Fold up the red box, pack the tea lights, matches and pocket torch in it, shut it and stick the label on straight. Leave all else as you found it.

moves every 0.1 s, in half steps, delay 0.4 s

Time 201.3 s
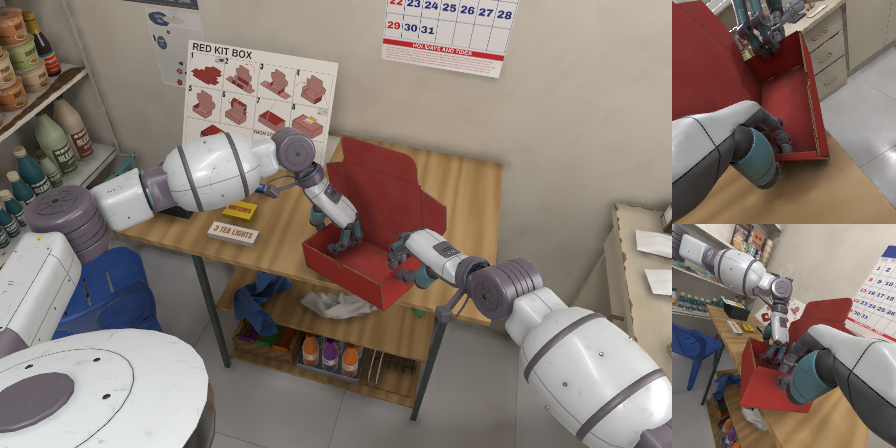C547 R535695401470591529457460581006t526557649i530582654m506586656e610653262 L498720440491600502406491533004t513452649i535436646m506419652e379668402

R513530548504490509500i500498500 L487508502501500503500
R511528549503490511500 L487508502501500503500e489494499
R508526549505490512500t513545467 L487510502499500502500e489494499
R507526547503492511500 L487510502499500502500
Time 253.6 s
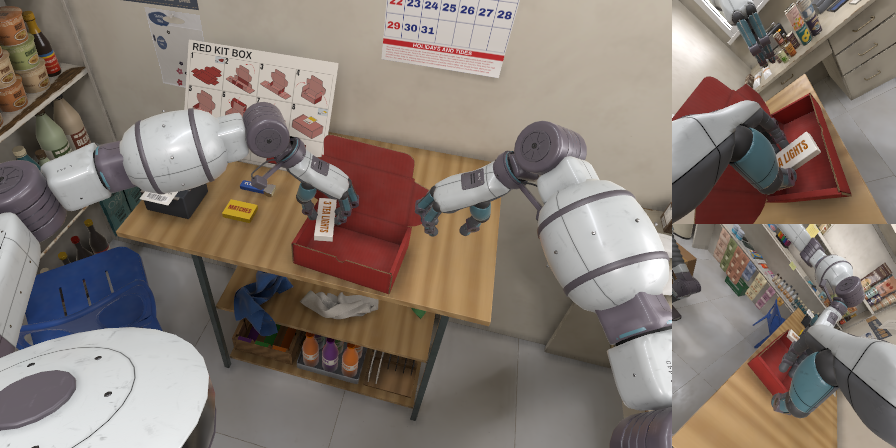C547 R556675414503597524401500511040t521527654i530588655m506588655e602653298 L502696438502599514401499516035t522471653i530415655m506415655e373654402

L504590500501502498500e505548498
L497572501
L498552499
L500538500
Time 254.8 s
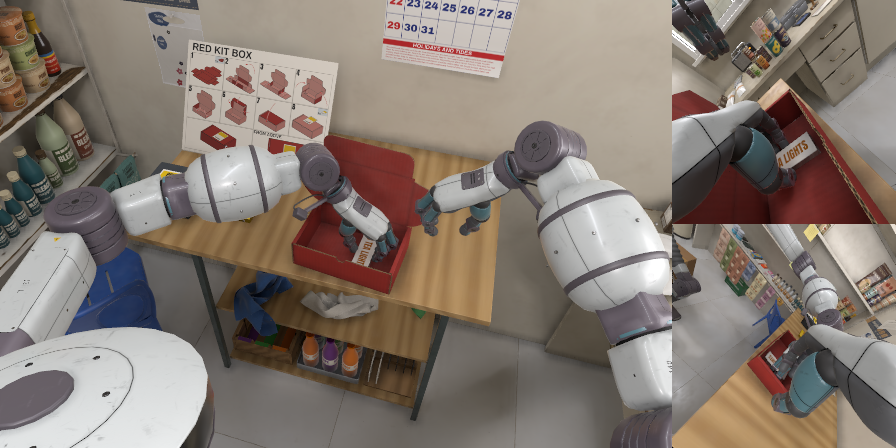C547 R556675413503597524401500511040t521527654i530588655m506588655e602653298 L520721434506599513407500536035t522471653i530416655m506416655e388669403

L491406495t500501500i500499500e494450503
L468406501498492499500t500505500i500494500m500495500e470450502
L442424512496482500500t500508500i500491500m500491500e442458499
L416454526493474501500t500510500i500489500m500489500e421474495
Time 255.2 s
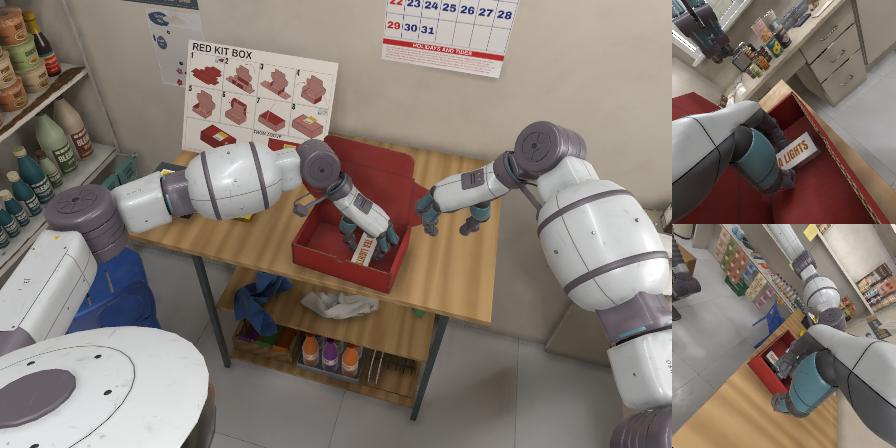C547 R556675414503597524401500511040t521527654i530588655m506588655e602653298 L520716434505599513407500535038t522473653i530414655m505414655e388664403

L401480533493470501500t500511500i500489500m500489500e408486490
L394494537493468501500t500510500i500490500m500490500e404492485
L395496535493468501500t500505500i500494500e404494481
L395496535493466501500e406494477
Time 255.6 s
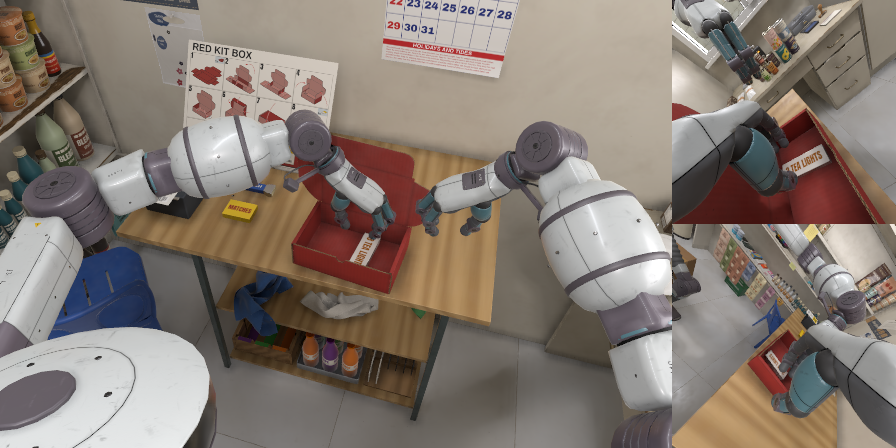C547 R556675413503597524401500511040t521527654i530588655m506588655e602653298 L509697436503599511403500525055t522480653i530405655m505405655e377656403

L395496535493466501500e409494475
L394496537493468501500e416492471
L394496537493468501500e421492470
L400496535495466502500e429492472
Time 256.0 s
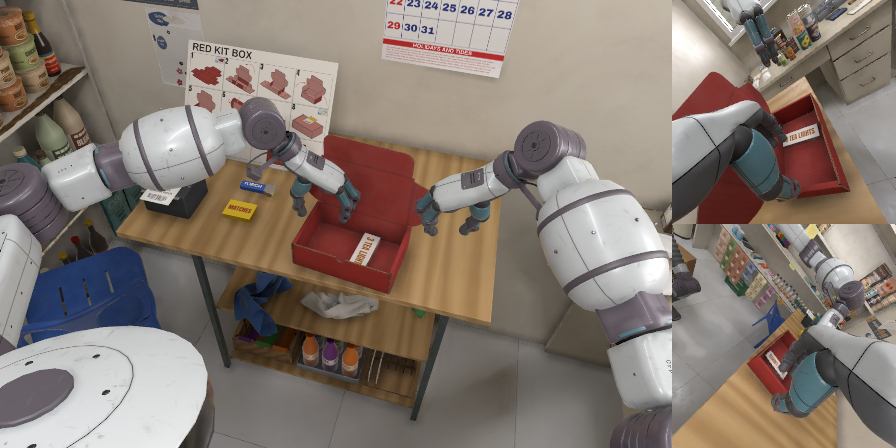C547 R556675414503597524401500511040t521527654i530588655m506588655e602653298 L489696443501600508400501504073t522489653i530396655m505396655e357654399

L410502534495464502500e434494470
L430504531497462501500e450490476
L447506527501462503500
L464516522502462505500
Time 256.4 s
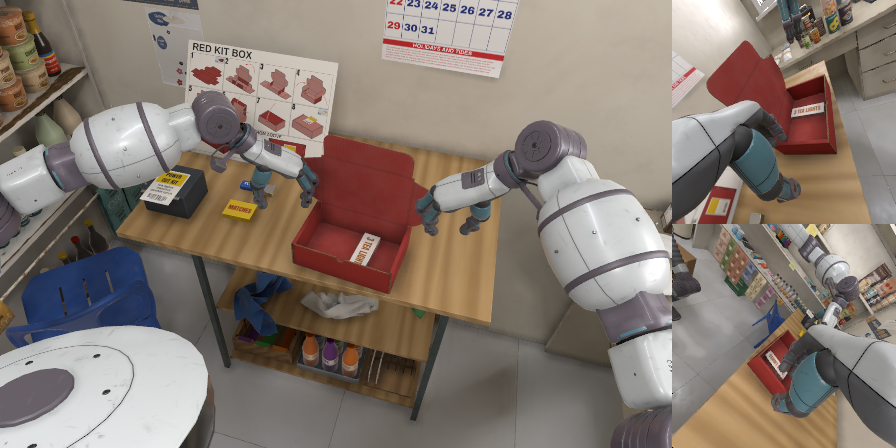C547 R556675413503597524401500511040t521527654i530588655m506588655e602653298 L465695451500600502403500477073t522489653i530396655m505395655e340653393

L476508524504462505500
L482514522504464505500
L483514520506464506500
L481514519506462506500e502488501
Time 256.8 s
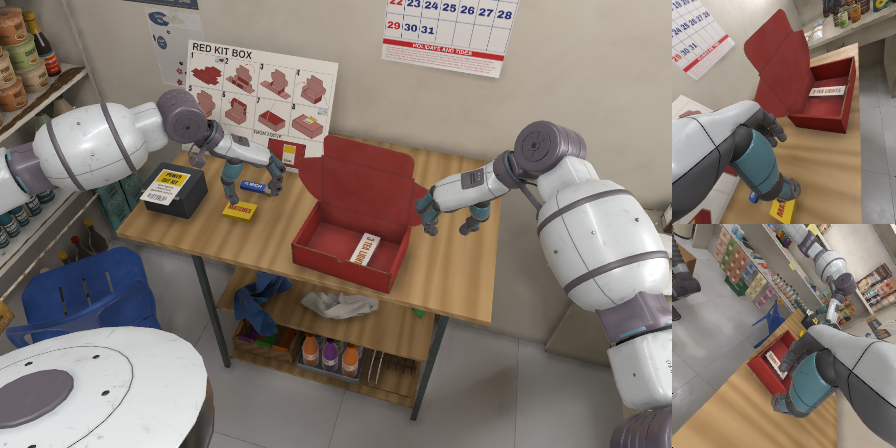C547 R556675414503597524401500511040t521527654i530588655m506588655e602653298 L452697457498600501413499451073t522489653i530396655m505395655e331651389

L480512521504462505500e505488503
L480512521504462505500e509492505
L483512520504462505500e511494506
L483514520504464505500e514496507
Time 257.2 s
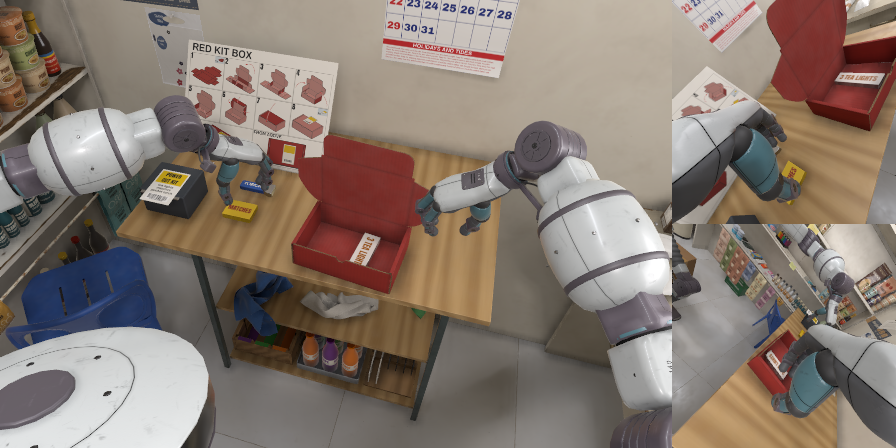C547 R556675414503597524401500511040t521527654i530588655m506588655e602653298 L448700462494600503430498429073t522489653i530396655m505395655e331649388

L483514520504464505500e516498508
L480514521506462506500e520496509
L481514519503464506500e520494509
L489506512503478504500e514498507
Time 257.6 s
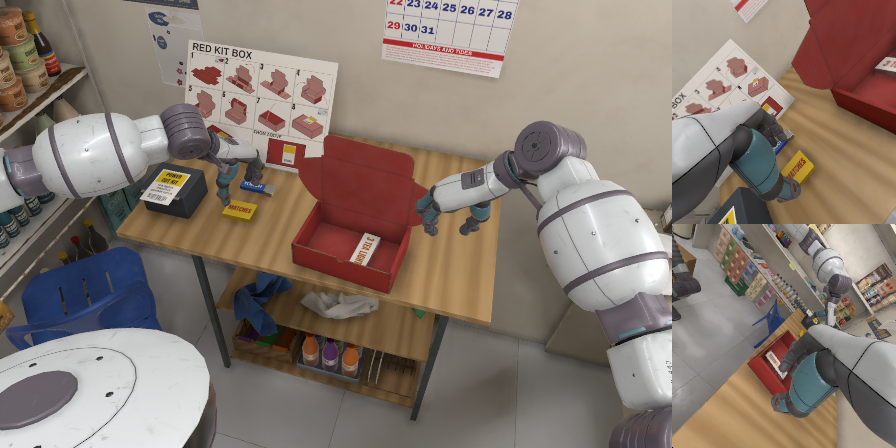C547 R556675414503597524401500511040t521527654i530588655m506588655e602654299 L444702466491600503449498414073t522489653i530396655m505395655e332648389

Le507502504
hold
hold
hold
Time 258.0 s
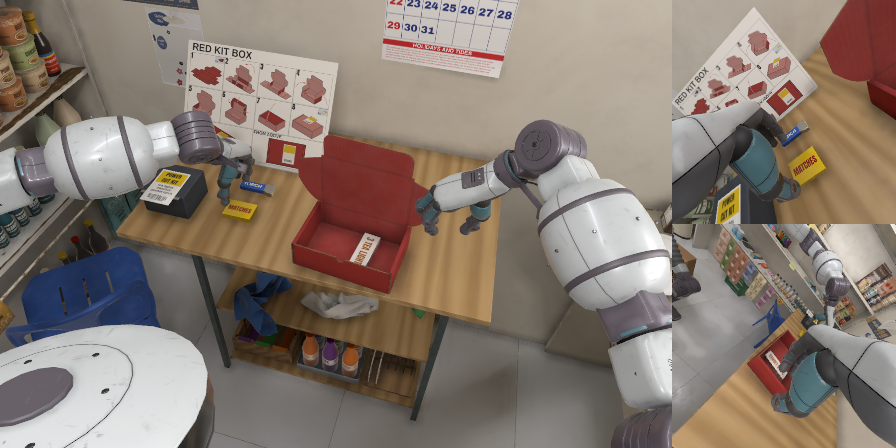C547 R556675413503597524401500511040t521527654i530588655m506588655e602653298 L440705470487599503473500404073t522489653i530396655m505395655e336647391

hold
L505546498500498500500
L512586495
L510592494e511536506
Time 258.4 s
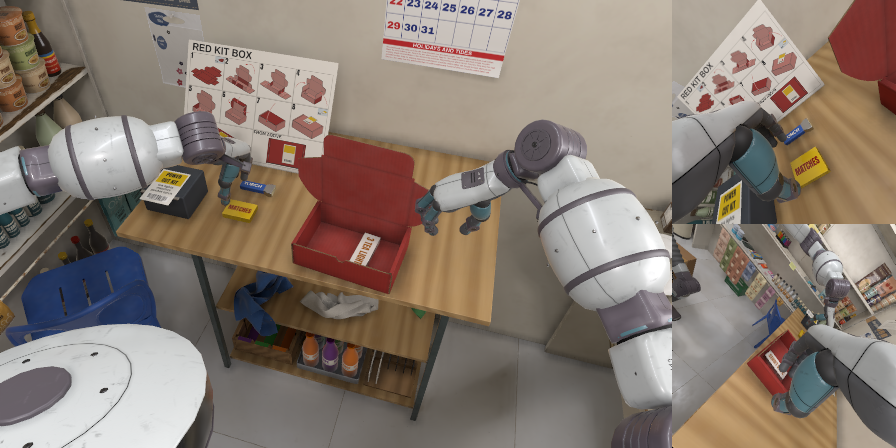C547 R556675413503597524401500511040t521527654i530588655m506588655e602652298 L440705470487599503474500404073t522489653i530396655m505395655e336647391

L503560499e505520503
L500530500
L499512497
hold
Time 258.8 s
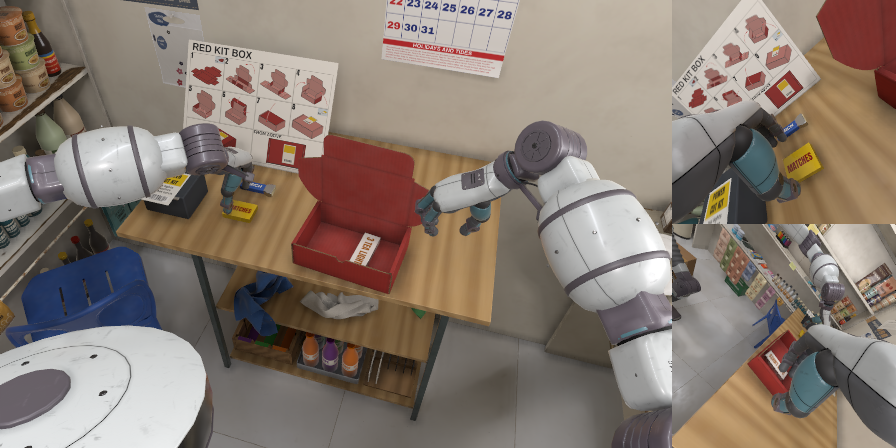C547 R556675414503597524401500511040t521527654i530588655m506588655e602652298 L442718469487599503474499403073t522489653i530396655m505395655e337653392

hold
Lt500496500i500501500m500502500
Lt500493500i500505500m500505500
Lm500505500
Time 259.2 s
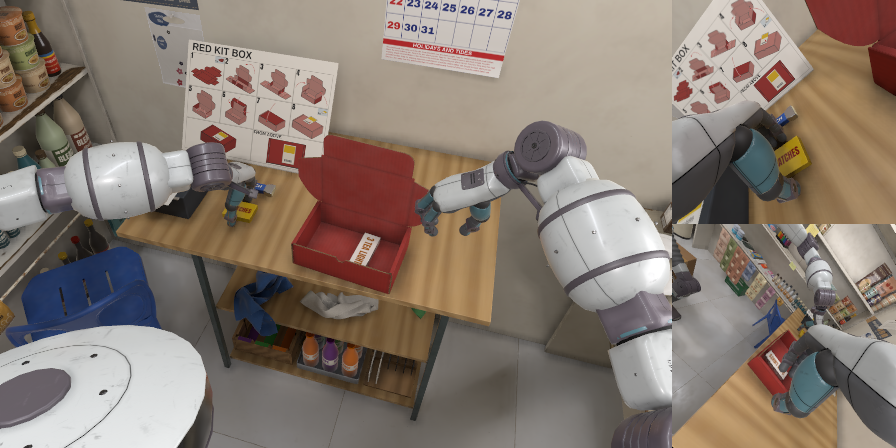C547 R556675413503597524401500511040t521527654i530588655m506588655e602652298 L442722469487599503474500403073t522489653i529395655m505395655e337654392

Lt500495500m500505500
Lt500496500i500505500m500506500
Lm500506500
Lt499497500i500505500m500506500
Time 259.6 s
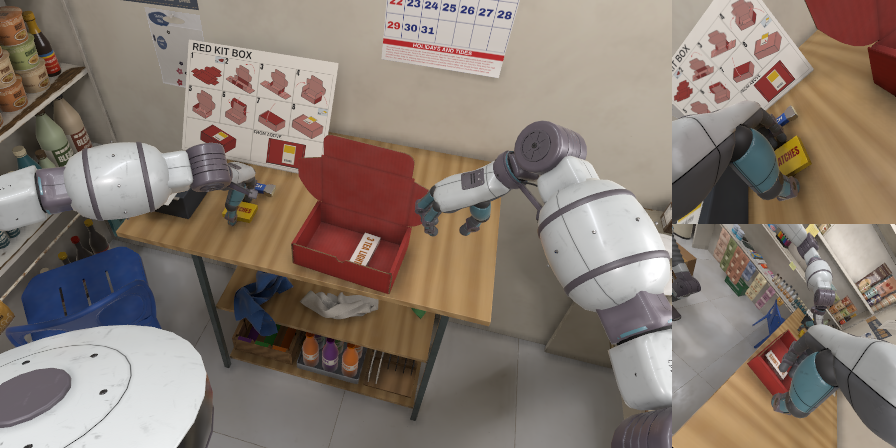C547 R556675414503597524401500511040t521527654i530588655m506588655e602652298 L442722469487599504474500403064t522483653i529398655m505400655e337654392

Lt499497500i501505500m500506500
Lt500497500i501505500m500506500
Lt500501500i500505500m500500499
L500502500499500502500i500505500
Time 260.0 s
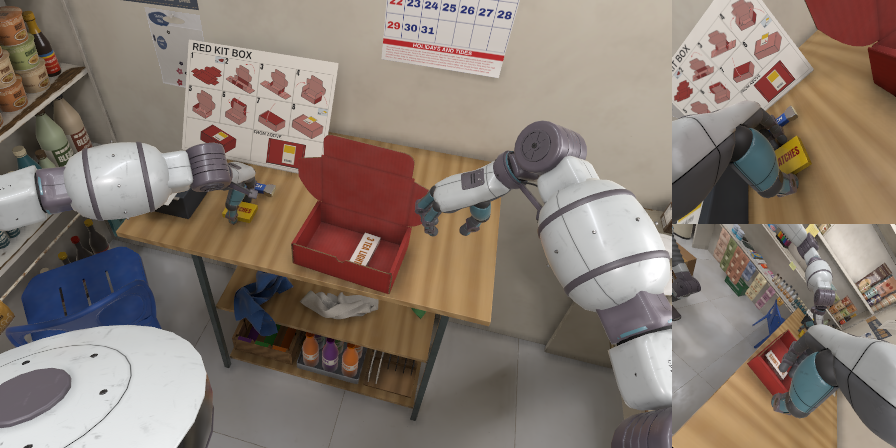C547 R556675414503597524401500511040t521527654i530588655m506588655e602652298 L442721469487599504474500403056t522480653i529401655m505406655e337654392

Li500506500
Li500506500
Li500506500
Lt500499500i500501500
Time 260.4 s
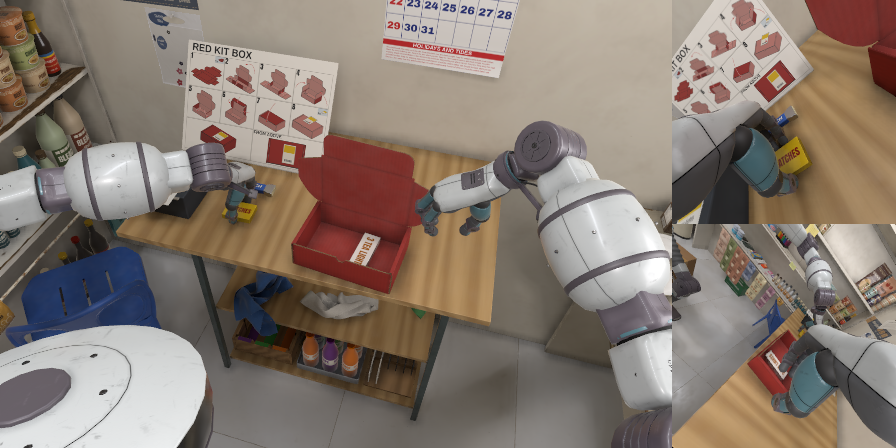C547 R556675414503597524401500511040t521527654i530588655m506588655e602652298 L442721469487599504474500403054t521481653i530405655m505407655e337654392

Lt500494499i500503499m500501500
Lt500490499i500505499m500502500
Lt501488499i500508499m501503500
Lt501490499
Lt501490499i500510498m500505499
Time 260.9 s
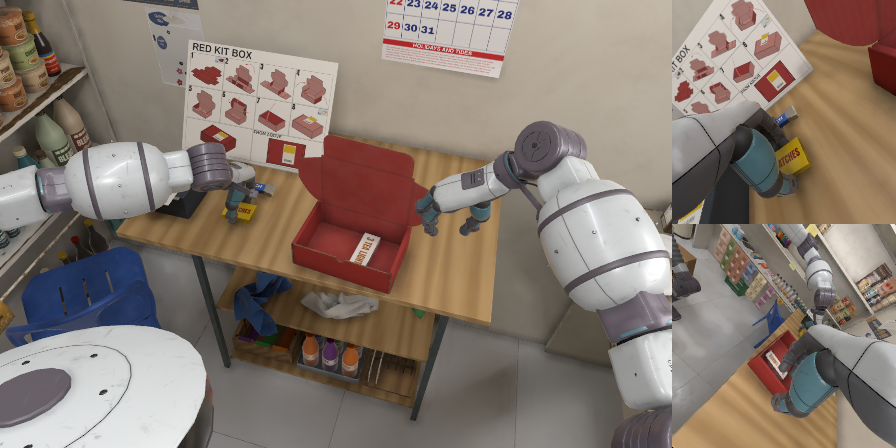C547 R556675414503597524401500511040t521527654i530588655m506588655e602652298 L442721469486599504474500403052t521480653i530408655m505407654e337654392

hold
Lm500504499
Lt501489499i500508499
hold
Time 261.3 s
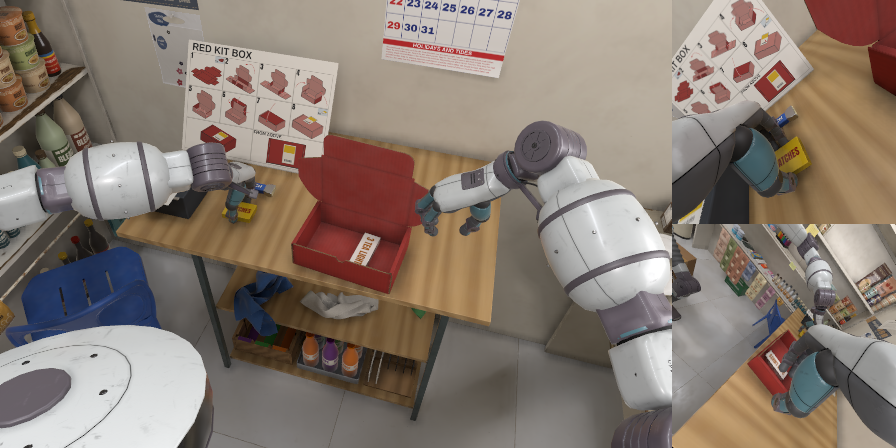C547 R556675414503597524401500511040t521527654i530588655m506588655e602652298 L442721469486599504474500403049t521478653i530409655m506408655e337654392

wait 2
L500476500
L500446500
L503412499500502500500e495462497
L505404496500506500500e499452497
L513416489500516500500
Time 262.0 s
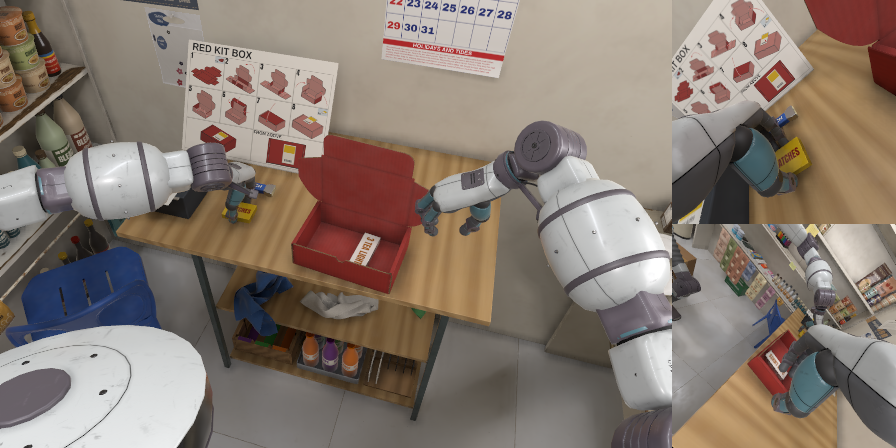C547 R556675414503597524401500511040t521527654i530588655m506588655e602652298 L442721469486599503474500403049t521478653i530410655m506409654e337654392

L520442483500530500500
L522476480498536499500
L525488484498538499500
L525496482500538500500
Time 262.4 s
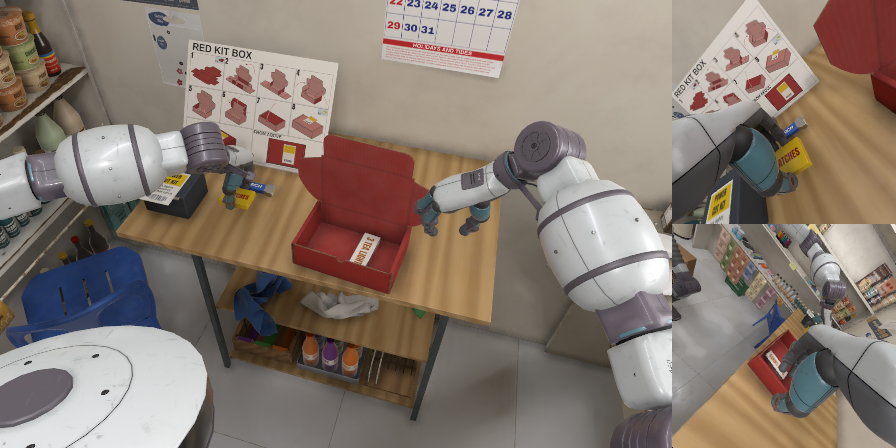C547 R556675414503597524401500511040t521527654i530588655m506588655e602651298 L442704469487599504471500404049t521478653i530410655m506409654e336646391

L527498478500538500500
L526496477498538499500e496498498
L525494479498538499500
L524494481501538498500
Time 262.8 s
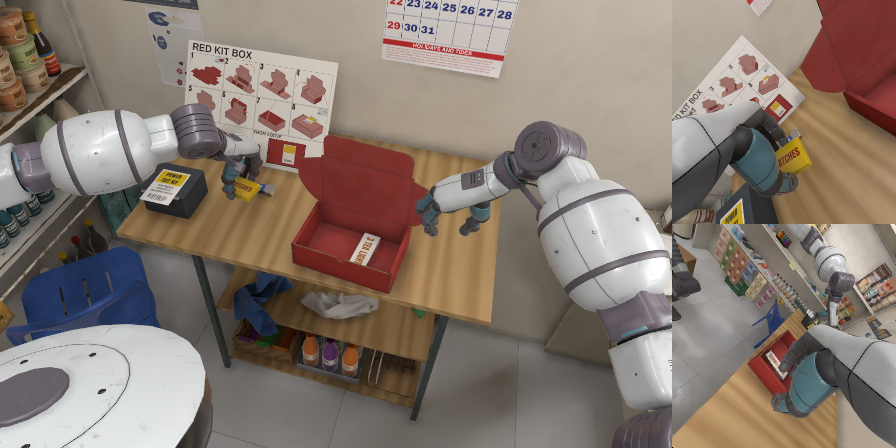C547 R556675414503597524401500511040t521527654i530588655m506588655e602652298 L447698465488599507448500415049t521478653i530410655m506409654e334646390

L525496482501538498500
L528496481498536499500
L534496479498536499500
L541498479498538499500e519504510
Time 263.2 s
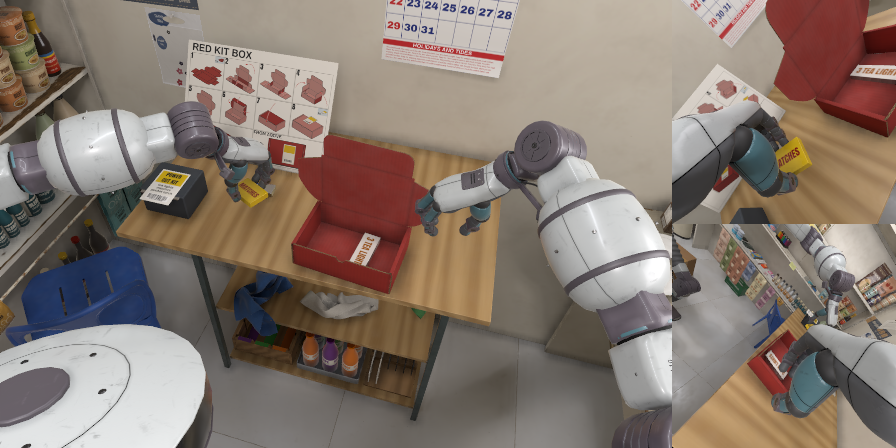C547 R556675414503597524401500511040t521527654i530588655m506588655e602652298 L454697460490599511424500435049t521478653i530410655m506409654e334646389

L546500477500538500500e527504514
L552500478500538500500e538504518
L560498480498538499500
L569498477498538499500
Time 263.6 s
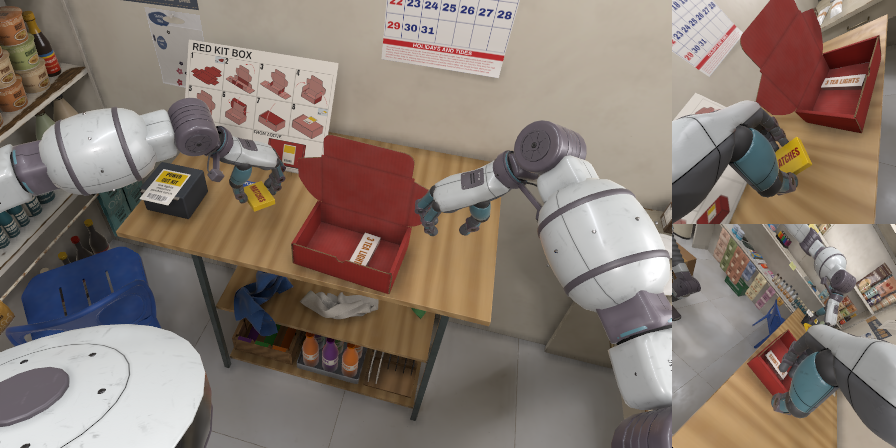C547 R556675414503597524401500511040t521527654i530588655m506588655e602652298 L459696456494599513411500455049t521478653i530410655m506409654e336648391

L572506475499536502500
L575500478500536500500e565510523
L575500478498538499500e566510521
L573500478498538499500t502489498e573512520
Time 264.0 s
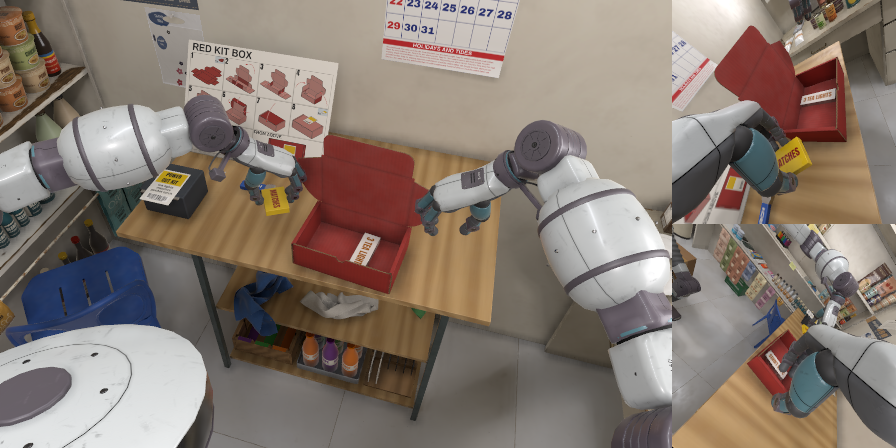C547 R556675413503597524401500511040t521527654i530588655m506588655e602652298 L473696451498599514401500485049t521478653i530410655m506409654e345650395

L574504476500538500500e578516519
L576510477501536498500e577518516
L570530478500534500500e575526512
L546562486500524500500e553540507
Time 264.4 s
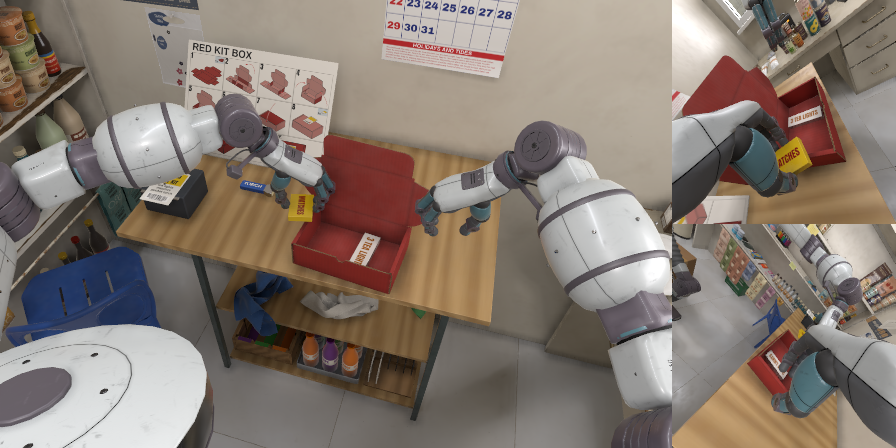C547 R556675414503597524401500511040t521527654i530588655m506588655e602652298 L487697447501599514400500509049t521478653i530410655m506409654e360652400

L521586495e524548501
L503590499500502500500e505546498
L500570500e499532497
L500552500
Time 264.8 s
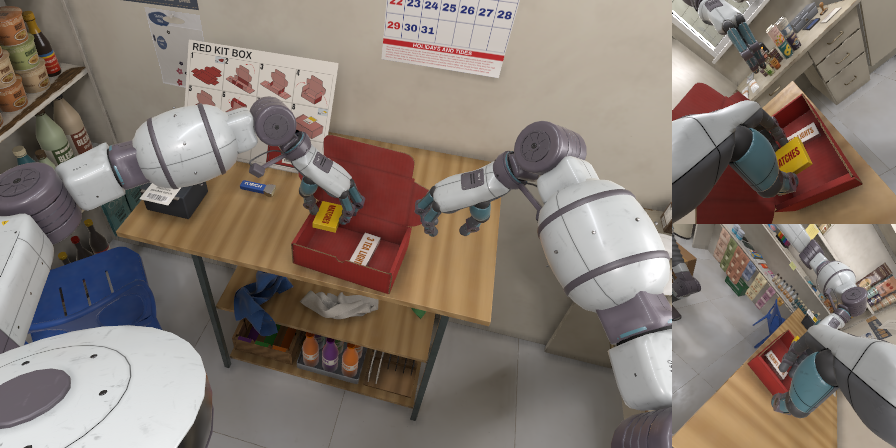C547 R556675413503597524401500511040t521527654i530588655m506588655e602652298 L502701442505599513406500534049t522478653i530409655m506409654e375658402

L500540500
L500520500
hold
hold
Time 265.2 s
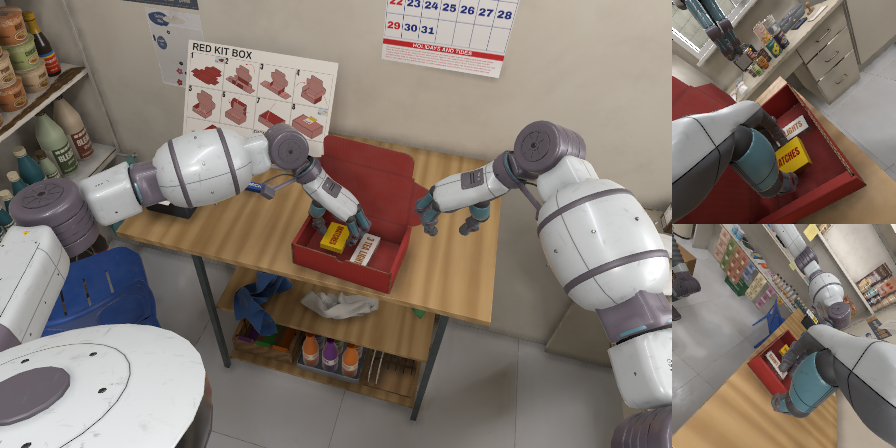C547 R556675414503597524401500511040t521527654i530588655m506588655e602652298 L503718441505599513407500536049t522478653i530409655m506409654e375666402

hold
Lt500494500i500504500m500501500
L500500500t500499500i500500501m500501500
L498484499t500501500i500499500m500499500
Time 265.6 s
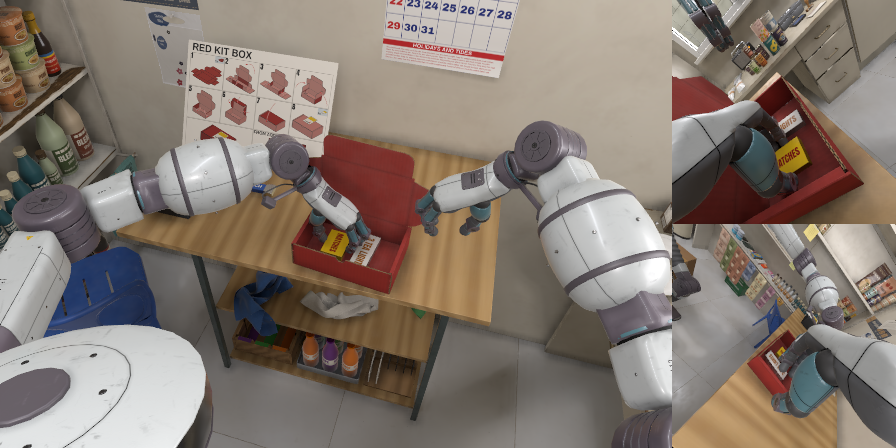C547 R556675414503597524401500511040t521527654i530588655m506588655e602652298 L503721441505599513407500536049t522479653i530410655m506409654e375667402

L498460499
L497424496t500501500i500499499m500499500e494456503
L490400493500498500500i500499500m500498500e489444503
L466404500497488501500t500504500i500495500m500496500e465448497
L440426511496476500500i500496500m500496500e441460491
L420460523493466501500t500502500i500495500m500497500e422476486
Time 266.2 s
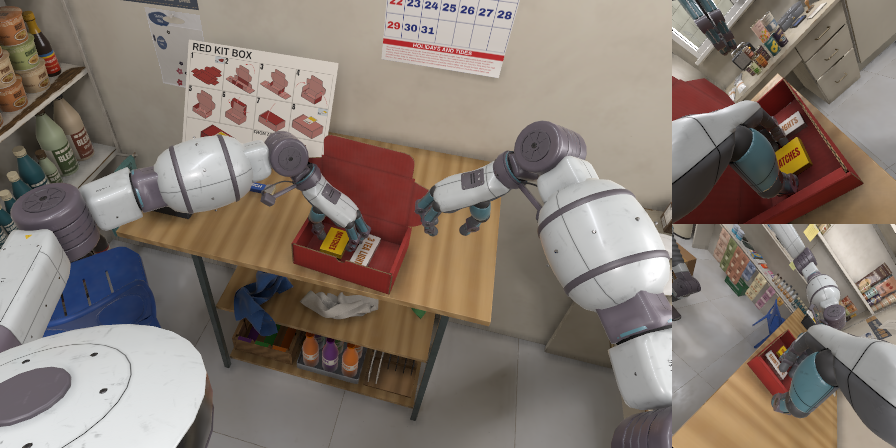C547 R556675414503597524401500511040t521527654i530588655m506588655e602652298 L503713441505599513407500536053t522481653i530408655m506408654e374663402

L412482530491462500500t500499500i500498500m500498500e419484482
L409496531491462500500e416490478
L410494529491462500500e420488476
L411496527491462500500t499499500e425492474
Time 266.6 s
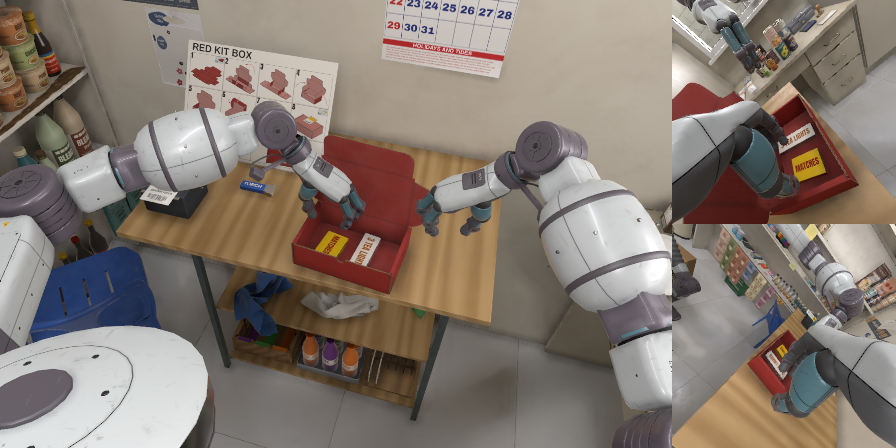C547 R556675413503597524401500511040t521527654i530588655m506588655e602652298 L494697442503599512403500525060t522484653i530404655m506404654e363654400

L411492532493462501500e429488472
L417500533495462502500e439490474
L428502534495462502500e450492478
L445504536496462503500e467490485
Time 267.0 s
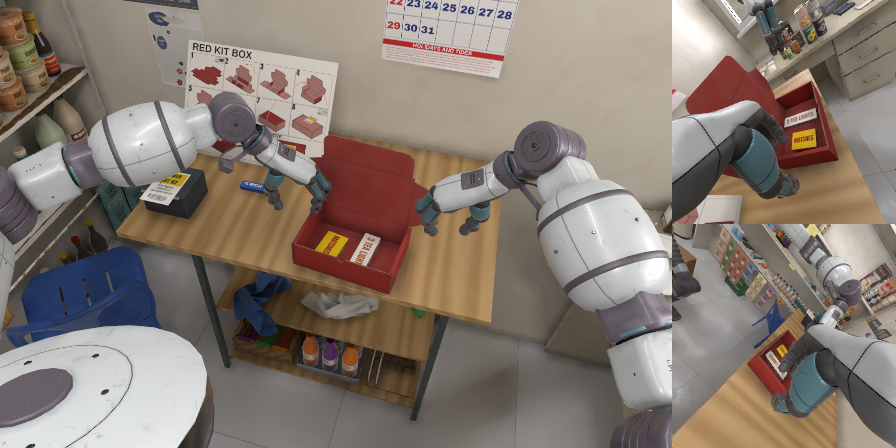C547 R556675414503597524401500511040t521527654i530588655m506588655e602652298 L473696449501600505400501493060t522483653i530402655m506402654e347652396

L460504542499460502500e481484490
L476508546503460504500
L487512550504462505500
L494516549504462505500
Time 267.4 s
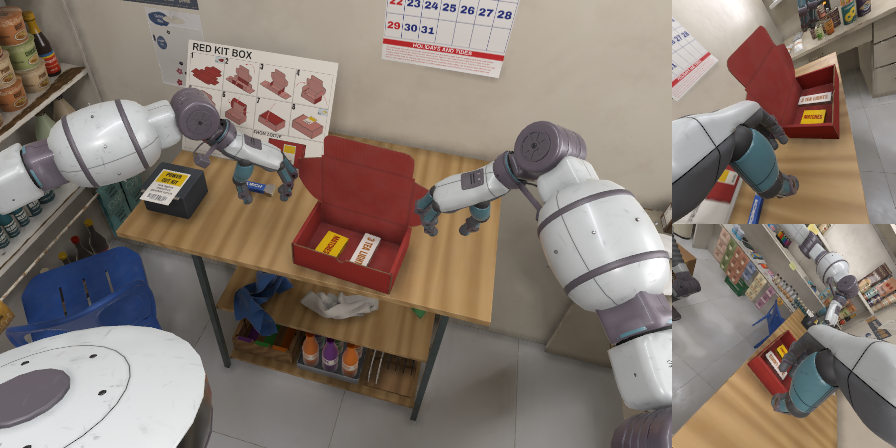C547 R556675414503597524401500511040t521527654i530588655m506588655e602652298 L458696456499600501406500466060t521482653i530402655m506402654e336650391

L496514550506462506500
L494514549506462506500
L494514549506462506500e529488513
L496514550506460506500e530484511
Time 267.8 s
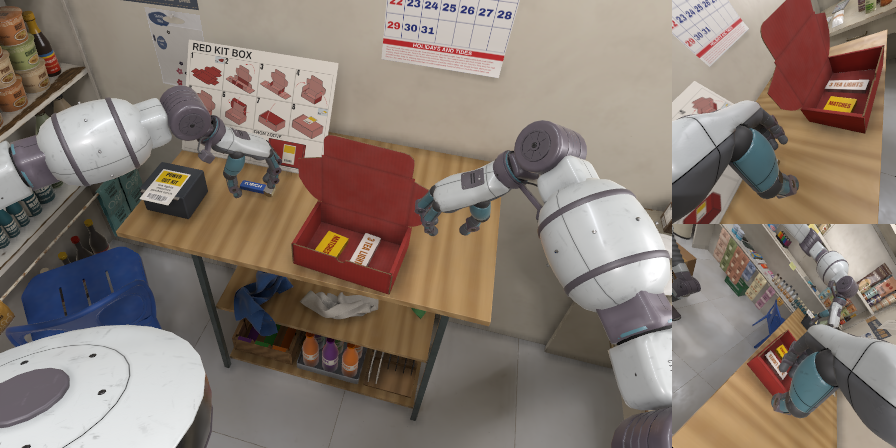C547 R556675413503597524401500511040t521527654i530588655m506588655e602652298 L454698465497600501417498444060t521482653i530402655m506402654e337648391

L496514550506460506500
L495512552506462506500
L493514551506462506500
L496514550506462506500
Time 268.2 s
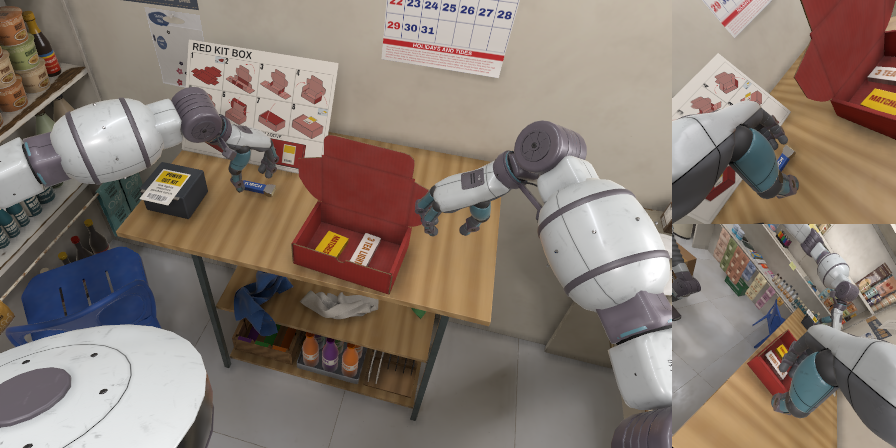C547 R556675413503597524401500511040t521527654i530588655m506588655e602652298 L452701477492600503440498420060t521482653i530402655m506402654e342645393

L496514546504464505500
L498510529503476504500
L501504512
hold
